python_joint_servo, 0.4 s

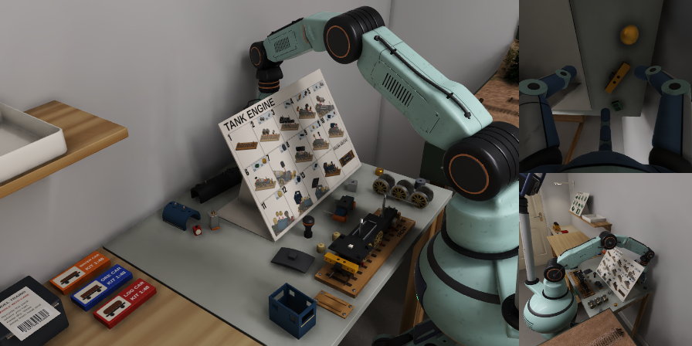R joints 38 50 59 8 69 15, 478 -379 61, -6 9 -99, 55 -83 -11, 93, tips 0 -55 147, 47 27 147, -47 27 147. Torso joints 243. Base. Camera 149 882 744, 24 -82 -52, -96 -26 -3
arm.servo_j([0.668, 0.880, 1.032, 0.147, 1.210, 0.262])
arm.gripper.move(0.093)
arm.move_thumb(0.000, -0.055, 0.147)
arm.move_index(0.047, 0.027, 0.147)
arm.move_middle(-0.047, 0.027, 0.147)
torso.move(0.243)
base.move(0.000, 0.000, 0.000)

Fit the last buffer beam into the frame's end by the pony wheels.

arm.servo_j([0.653, 0.898, 1.055, 0.153, 1.167, 0.268])
arm.gripper.move(0.094)
arm.move_index(0.048, 0.027, 0.147)
arm.move_middle(-0.048, 0.027, 0.147)
